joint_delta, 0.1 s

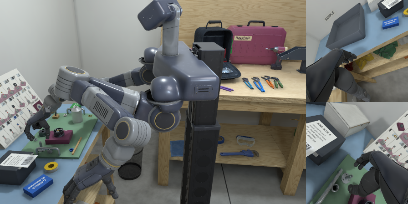R joints 21 69 -73 81 37 -80 53, 605 -67 83, 0 0 -100, 100 0 0, 51, tips 15 14 125, 24 80 126, 6 80 125, -10 40 66, -21 40 59. L joints -1 110 84 125 -79 -104 -122, 296 407 183, 0 0 -100, -100 0 0, 96, tips 15 12 123, 21 -106 124, 4 -106 125, -13 -107 122, -28 -104 102. Torso joints 560. Base. Camera 180 924 699, -8 -90 -42, -100 9 1

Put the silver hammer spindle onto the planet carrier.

R503495496503492505502478t500512500i500488500m500488500r500500500l500500500
